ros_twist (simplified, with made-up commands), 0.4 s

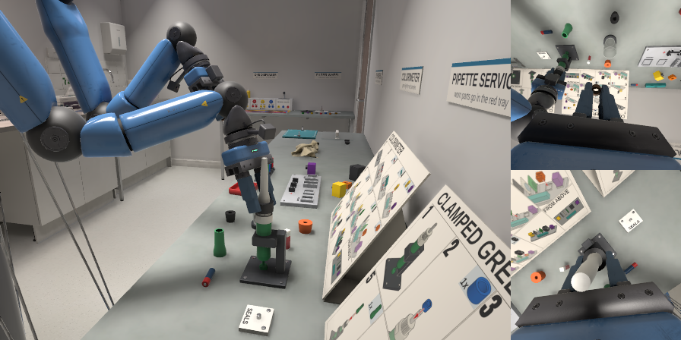R 590 -138 158, 27 -29 -92, -72 -69 0, 37. L 510 89 315, 45 -27 -85, 52 86 0, 16. Base. Camera 532 -776 414, 7 96 -28, 100 -7 0

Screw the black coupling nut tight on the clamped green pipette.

right_twist: {linear: {x: 0.010, y: 0.005, z: 0.000}, angular: {x: 0.02, y: -0.01, z: -2.15}}
right_gripper: {position: 0.000}
left_twist: {linear: {x: 0.000, y: 0.000, z: 0.000}, angular: {x: 0.00, y: 0.00, z: 0.00}}
left_gripper: {position: 0.000}
cmd_vel: {linear: {x: 0.000, y: 0.000}, angular: {z: 0.000}}
